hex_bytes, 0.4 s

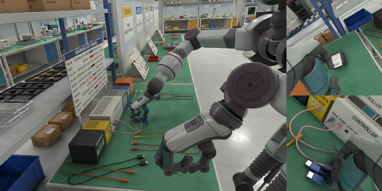R -59 671 1130, 0 100 0, -99 0 -12, 0, tips 24 43 133, 28 64 135, 9 54 91. L 78 366 362, -1 100 0, 100 1 4, 10, tips 24 -37 133, 26 -80 135, 9 -54 93. Base. Camera 675, -2 40 92, 100 5 0

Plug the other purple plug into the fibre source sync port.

8C782058481A7F9954FFF8008008008008008008007FD7C8800800800800800800EC3800800800800800800800800800800800800
